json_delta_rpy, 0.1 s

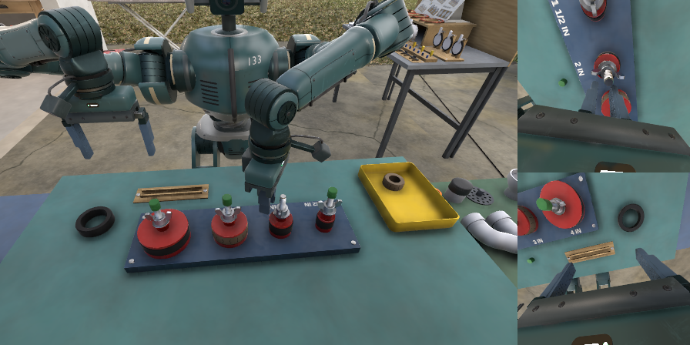R 389 -232 171, 0 0 -100, -1 -100 0, 110. L 485 53 93, -1 0 -100, 90 -44 -1, 21. Base. Camera 837 -4 473, -76 8 -65, 10 99 1

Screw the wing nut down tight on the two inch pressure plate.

{"left": {"grip": 0.56}}
